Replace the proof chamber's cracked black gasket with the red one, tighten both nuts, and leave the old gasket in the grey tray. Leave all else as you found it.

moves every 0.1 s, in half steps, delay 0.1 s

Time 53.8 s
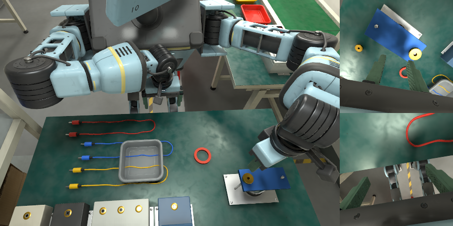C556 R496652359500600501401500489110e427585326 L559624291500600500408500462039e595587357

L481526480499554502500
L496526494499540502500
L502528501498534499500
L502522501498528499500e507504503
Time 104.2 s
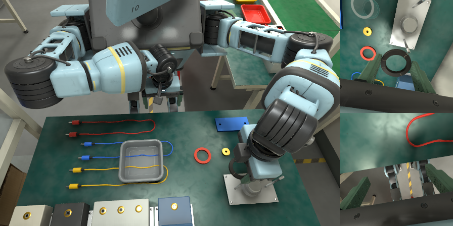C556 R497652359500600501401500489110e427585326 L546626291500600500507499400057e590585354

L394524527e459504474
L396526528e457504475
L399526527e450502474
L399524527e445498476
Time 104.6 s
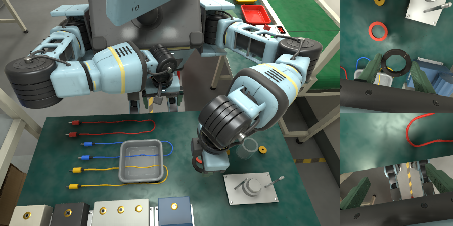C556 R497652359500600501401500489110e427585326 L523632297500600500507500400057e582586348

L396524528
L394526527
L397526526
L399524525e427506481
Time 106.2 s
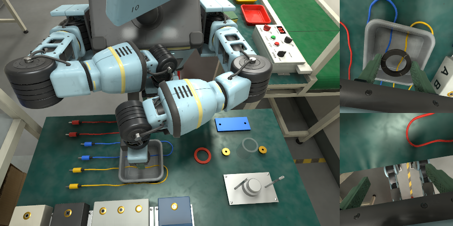C556 R497652359500600501401500489110e427584326 L482651306500600500507500400057e552592338

L500538500e499512497
L499528502
L499516502
L500506500
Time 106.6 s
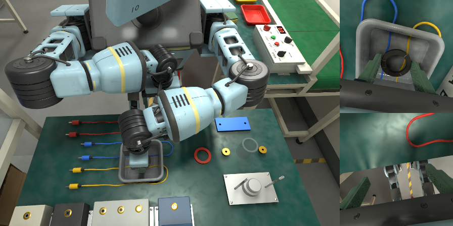C556 R496652359500600501401500489110e427585326 L482658306500600500507500400057e552595337

hold
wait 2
L500504500
L500508500
L500510500
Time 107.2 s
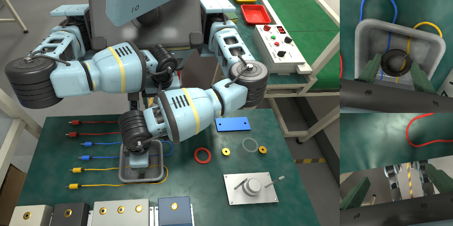C556 R497652359500600501401500489110e427585326 L482659306500600500507500400057e552596337

L501510498
L500510500
L500500500
hold
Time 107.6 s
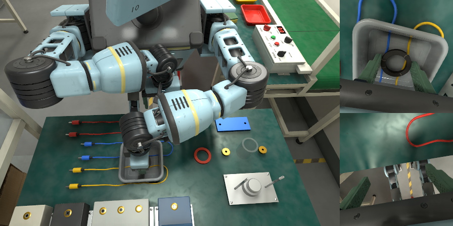C556 R497652359500600501401500489110e427585326 L482660306500600499507499400057e552597337

hold
hold
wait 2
L500500500500500500511
hold
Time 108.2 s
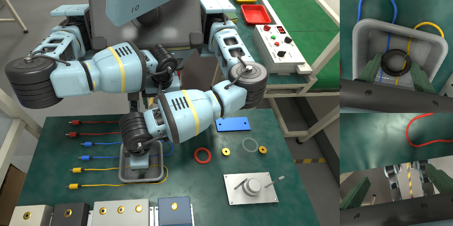C556 R497652359500600501401500489110e427585326 L482660306500600500507500400057e552597337

hold
hold
L500498500
L500486500
L500470500
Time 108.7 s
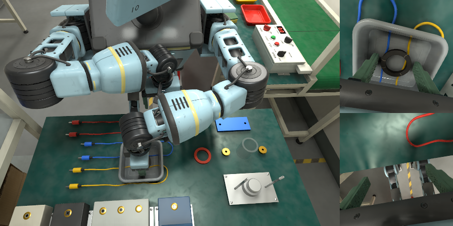C556 R497652359500600501401500489110e427585326 L482660306500600500507500400068e552597337

L500458500
L504454500
L531460504
L565466507e560476513
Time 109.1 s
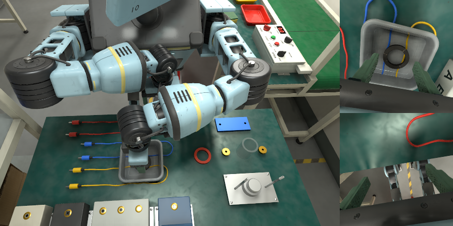C556 R496652359500600501401500489110e427585326 L482652306500600500507500400068e552594338

L591480510e582480519
L600494512
L605502512
L605504512
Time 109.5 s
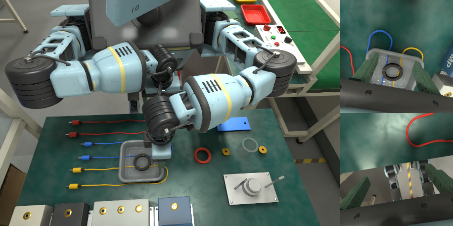C556 R497652359500600501401500489110e427585326 L499648308500600499507499400068e569590342

L605502512e586504538
L600502512e581498545
L592502510
L577504510
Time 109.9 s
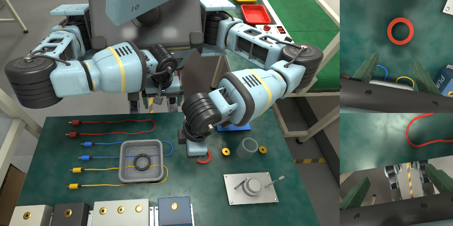C556 R497652359500600501401500489110e427584326 L522648311499600500507500400068e588591351

L547500504
L517500501
hold
hold
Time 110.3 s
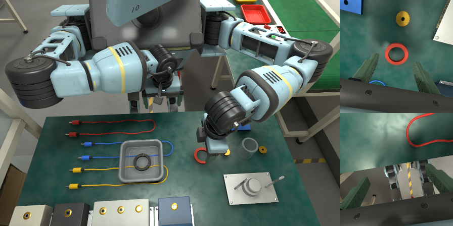C556 R497652359500600501401500489110e427585326 L533648313500600500507500400068e597593356

L498522499500500500497
L496542498
L496548498
L496538498
